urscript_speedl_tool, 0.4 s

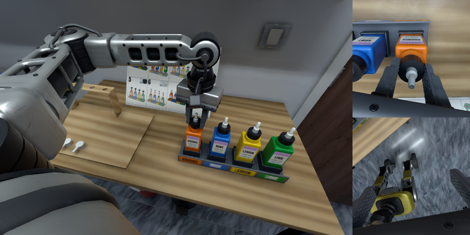R 331 31 5, 0 100 0, 80 0 -60, 110. L 59 321 337, 0 100 0, -89 0 46, 33. Base. Head 37 42. Camera 475, 0 67 74, 100 0 0

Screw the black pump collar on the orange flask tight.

speedl(in_tool([0.000, 0.000, 0.000, 0.00, 0.00, 0.00]), a=5) # right
rq_move(0) # right
speedl(in_tool([-0.002, 0.001, 0.001, -0.01, 0.00, 2.04]), a=5) # left
rq_move(191) # left
set_base([0.000, 0.000, 0.000])
set_head([0.00, 0.00])
